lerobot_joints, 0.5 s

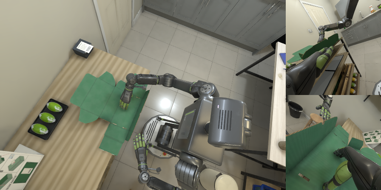R joints 43 18 -36 81 72 -88 -59, 485 -59 865, 2 3 -100, -9 100 3, 96, tips 15 -12 122, 21 106 124, 4 107 125, -13 107 122, -28 105 102. L joints -37 27 16 123 96 -63 -69, 245 192 820, 14 -50 -85, -52 70 -49, 30, tips 55 -104 74, 27 -143 97, 4 -154 102, -18 -145 97, -40 -122 85. Torso joints 433. Base. Camera 348 190 1885, 5 -32 -94, -92 -39 9
{"right_j1.pos": 43.2, "right_j2.pos": 18.3, "right_j3.pos": -35.9, "right_j4.pos": 81.2, "right_j5.pos": 71.7, "right_j6.pos": -87.8, "right_j7.pos": -58.6, "right_grip.pos": 100, "right_thumb_x.pos": 15.2, "right_thumb_y.pos": -11.8, "right_thumb_z.pos": 121.5, "right_index_x.pos": 20.9, "right_index_y.pos": 106.1, "right_index_z.pos": 124.0, "right_middle_x.pos": 4.1, "right_middle_y.pos": 106.6, "right_middle_z.pos": 124.9, "right_ring_x.pos": -12.7, "right_ring_y.pos": 107.0, "right_ring_z.pos": 121.7, "right_little_x.pos": -28.2, "right_little_y.pos": 104.7, "right_little_z.pos": 102.0, "left_j1.pos": -37.3, "left_j2.pos": 26.8, "left_j3.pos": 16.5, "left_j4.pos": 122.6, "left_j5.pos": 96.1, "left_j6.pos": -63.1, "left_j7.pos": -69.0, "left_grip.pos": 31, "left_thumb_x.pos": 55.4, "left_thumb_y.pos": -103.7, "left_thumb_z.pos": 74.5, "left_index_x.pos": 26.7, "left_index_y.pos": -143.3, "left_index_z.pos": 96.9, "left_middle_x.pos": 4.4, "left_middle_y.pos": -153.5, "left_middle_z.pos": 101.8, "left_ring_x.pos": -18.0, "left_ring_y.pos": -145.1, "left_ring_z.pos": 97.2, "left_little_x.pos": -40.2, "left_little_y.pos": -122.4, "left_little_z.pos": 85.2, "t1.pos": 432.9, "forward.pos": 0.0, "left.pos": 0.0, "turn_left.pos": 0.0}

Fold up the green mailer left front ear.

{"right_j1.pos": 42.7, "right_j2.pos": 18.2, "right_j3.pos": -36.9, "right_j4.pos": 80.1, "right_j5.pos": 70.5, "right_j6.pos": -87.7, "right_j7.pos": -58.8, "right_grip.pos": 92, "right_thumb_x.pos": 17.0, "right_thumb_y.pos": -8.5, "right_thumb_z.pos": 122.1, "right_index_x.pos": 20.8, "right_index_y.pos": 106.1, "right_index_z.pos": 123.8, "right_middle_x.pos": 4.1, "right_middle_y.pos": 94.7, "right_middle_z.pos": 127.2, "right_ring_x.pos": -12.8, "right_ring_y.pos": 106.9, "right_ring_z.pos": 121.8, "right_little_x.pos": -28.2, "right_little_y.pos": 104.7, "right_little_z.pos": 102.2, "left_j1.pos": -26.7, "left_j2.pos": 32.8, "left_j3.pos": 14.7, "left_j4.pos": 115.3, "left_j5.pos": 99.6, "left_j6.pos": -67.7, "left_j7.pos": -67.2, "left_grip.pos": 31, "left_thumb_x.pos": 55.4, "left_thumb_y.pos": -103.7, "left_thumb_z.pos": 74.5, "left_index_x.pos": 26.6, "left_index_y.pos": -143.3, "left_index_z.pos": 96.9, "left_middle_x.pos": 4.4, "left_middle_y.pos": -153.3, "left_middle_z.pos": 101.5, "left_ring_x.pos": -18.0, "left_ring_y.pos": -144.8, "left_ring_z.pos": 97.4, "left_little_x.pos": -40.3, "left_little_y.pos": -121.9, "left_little_z.pos": 85.9, "t1.pos": 432.5, "forward.pos": 0.0, "left.pos": 0.1, "turn_left.pos": 0.0}
